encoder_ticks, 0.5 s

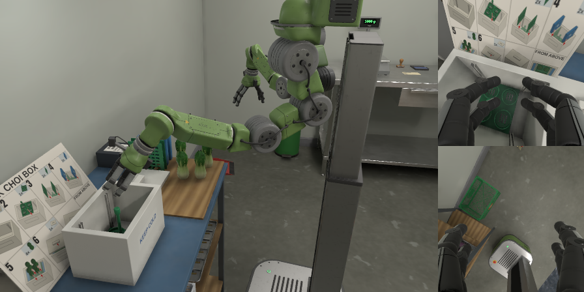R joints 46 -32 87 58 132 132 -134, 361 -485 187, 10 -11 -99, -77 -64 -1, 126, tips 18 -74 147, 18 74 147, -18 74 147, -18 -74 147. L joints 34 -26 79 57 33 -85 104, 546 470 212, 59 24 -77, 39 -92 2, 31, tips 18 24 147, 18 -23 147, -18 -24 146, -18 24 146. Torso joints 821. Base. Camera -26 1199 759, 28 -86 -44, -95 -31 -1
2570,1682,3042,2708,3547,3550,526,126,18,-74,147,18,74,147,-18,74,147,-18,-74,147,2434,1753,2946,2702,2419,1082,3235,31,18,24,147,18,-23,147,-18,-24,146,-18,24,146,821,0,0,2048

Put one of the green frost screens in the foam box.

2570,1682,3042,2708,3547,3550,526,126,18,-74,147,18,74,147,-18,74,147,-18,-74,147,2257,1716,2981,2711,2371,1072,3375,32,18,24,147,18,-24,147,-18,-24,146,-18,25,146,821,0,0,2048
